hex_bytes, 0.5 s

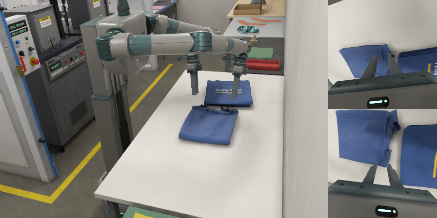R 328 746 1446, -18 96 -20, 32 24 92, 38. L 124 746 1516, 2 96 -27, 32 25 92, 38. Base. Camera 1687, -4 49 87, 100 7 0

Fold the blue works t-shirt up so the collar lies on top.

8067378327CE7FB7FBB318027318387CF7FD803B40800800800
